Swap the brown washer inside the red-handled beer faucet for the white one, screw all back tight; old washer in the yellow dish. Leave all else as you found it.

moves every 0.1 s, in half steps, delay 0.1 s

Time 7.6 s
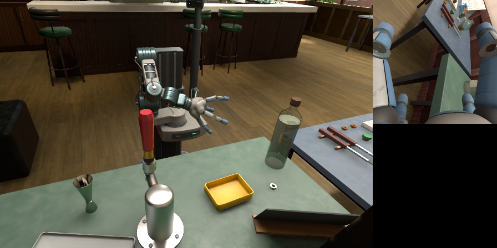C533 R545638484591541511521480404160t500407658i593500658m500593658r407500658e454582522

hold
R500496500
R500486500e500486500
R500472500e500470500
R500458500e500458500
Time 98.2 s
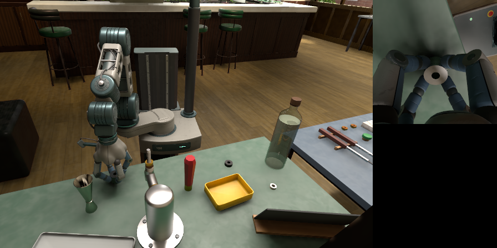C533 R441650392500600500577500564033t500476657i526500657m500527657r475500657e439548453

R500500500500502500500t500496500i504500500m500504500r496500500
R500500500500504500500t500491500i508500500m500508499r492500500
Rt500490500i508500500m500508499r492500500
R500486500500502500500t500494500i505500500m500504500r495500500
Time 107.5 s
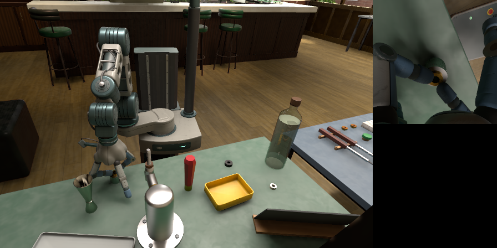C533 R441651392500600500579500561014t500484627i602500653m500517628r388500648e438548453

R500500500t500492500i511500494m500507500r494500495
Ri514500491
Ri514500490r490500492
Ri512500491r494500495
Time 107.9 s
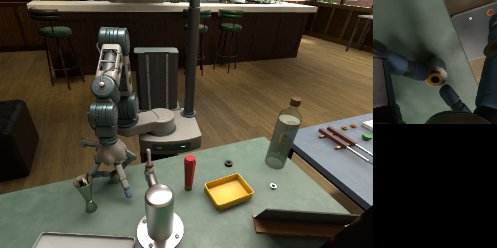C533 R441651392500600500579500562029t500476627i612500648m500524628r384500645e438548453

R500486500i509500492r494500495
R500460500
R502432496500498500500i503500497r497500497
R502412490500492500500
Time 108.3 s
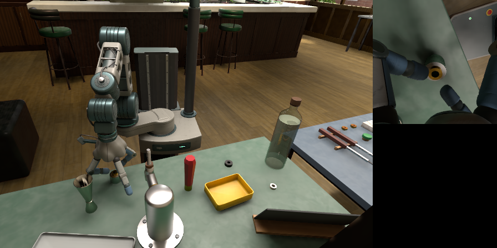C533 R441646392500600500579500562030t500475627i623500639m500525628r377500639e438547455

R505400478500488500500i501500499
R510396463500488500500
R516398450502488501500
R521404439502486501500
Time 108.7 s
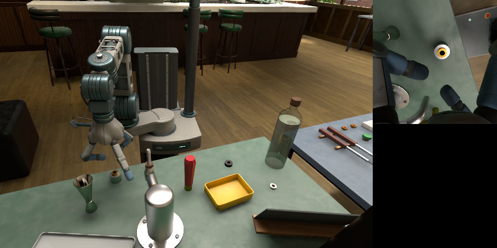C533 R442625387500600499574501568031t500475627i624500638m500525628r376500638e439547459

R529410434502486501500
R540414435501488498500
R556420439500486500500
R570426450500482500500
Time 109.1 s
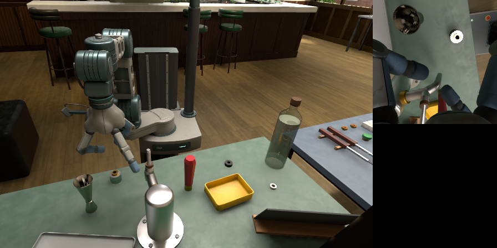C533 R449606374500600500567500574031t500475627i624500638m500525628r376500638e442548447

R586436468500478500500
R600448488500474500500
R596468501500476500500
R584494509500482500500
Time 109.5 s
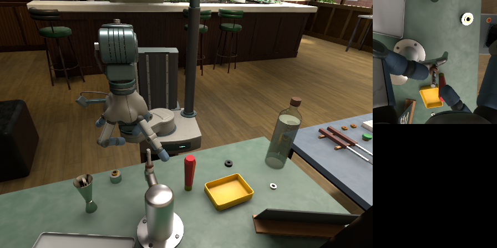C533 R467594368500600500554500584031t500475627i624500638m500525628r376500638e450548436

R557524510500488500500
R526554505
R505570502501498498500
R500574500e484502506
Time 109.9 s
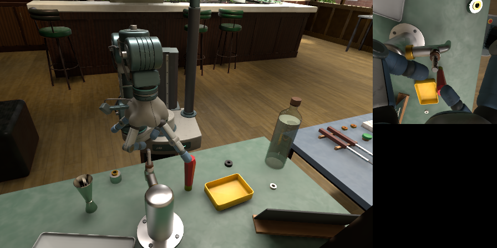C533 R477600370500600500548500588031t500475627i624500638m500525628r376500638e453548436

R500570500
R497562501
R500548500t500505500m500495499
R500536500
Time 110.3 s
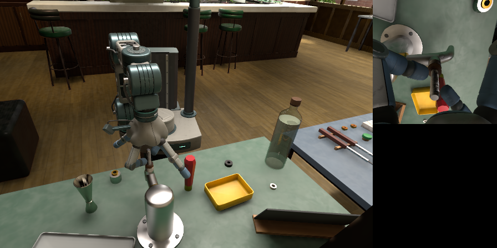C533 R477614370500600500548500588030t500475627i624500638m500525628r376500638e450548437

R500522500t500505500m500495500
R500510500t500505500m500495500
R500502500t500505500m500495500
Rt500505500m500495500
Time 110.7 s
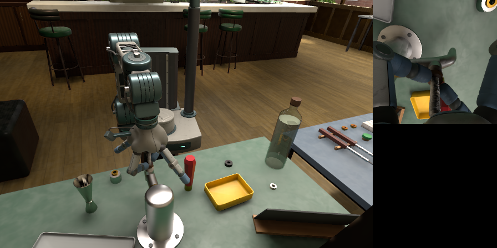C533 R477618370500600500548500588018t500482627i624500638m500518627r376500638e450548437

Rt500500499m500499499
Rt500500499i498500502m500498498r502500502
Rt500501498i494500505m500498497r506500505
Rt500502499i493500506m500497498r507500506
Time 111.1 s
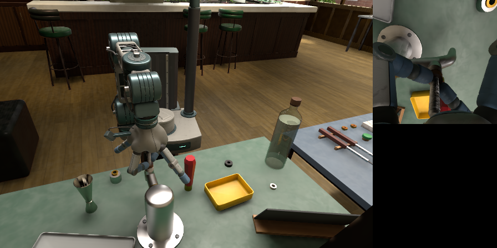C533 R477618370500600500548500588015t500483627i623500639m500517627r377500639e450548437

Ri493500506r507500506
R500498500i493500505r507500505
R500484500i493500505r507500505
R500468500r506500504
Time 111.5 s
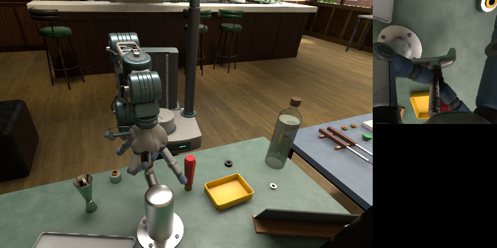C533 R477618370500600500548500588014t500484627i615500646m500516627r385500646e450548437

R500456500i493500504r507500505
R500452500i493500504r507500505
R500452500i494500504
R500452500i494500503r502500501
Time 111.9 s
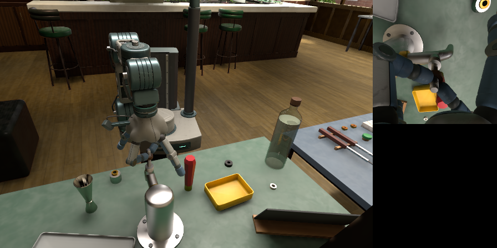C533 R477609370500600500548500588014t500484627i607500651m500516627r393500651e451548437

R501452498r499500499
R501452498
R500452500r501500500e516498494
R503454503502502501500
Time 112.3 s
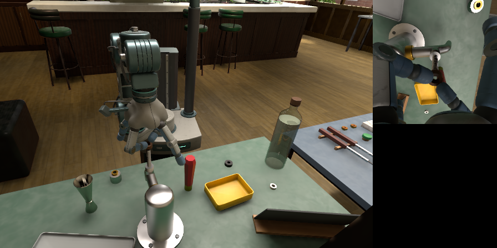C533 R477598370500600500548500588014t500484627i602500653m500516627r393500651e452548436

R519460522502516501500r503500502
R534470541500530500500r503500502
R551482562500538500500
R562492576500538500500
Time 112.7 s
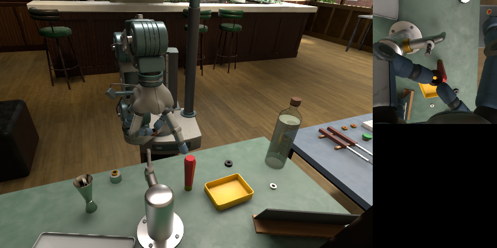C533 R482591375500600500560500580014t500484627i602500653m500516627r396500653e454548438

R568502583502538501500
R567510585502538501500
R569520581503540499500
R569528572501536498500
